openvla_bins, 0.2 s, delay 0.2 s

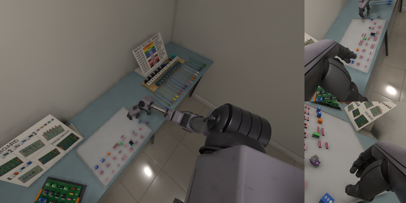R -152 135 919, -14 59 79, -96 12 -27, 25, tips 15 27 125, 22 67 125, 5 67 125, -11 40 66, -27 38 60. L -290 487 373, 18 63 75, 14 74 -66, 96, tips 15 12 123, 26 -105 124, 5 -106 125, -16 -106 122, -40 -102 103. Base. Head -64 60. Camera 936, 0 -50 -87

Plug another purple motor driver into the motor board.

151 132 131 131 116 108 65 128 128 128 128 128 128 128 128 128 128 128 128 128 128 128 128 128 128 128 128 128 255 128 128 128 128 128 128 128 128 128 128 128 128 128 128 128 128 128 128 128 128
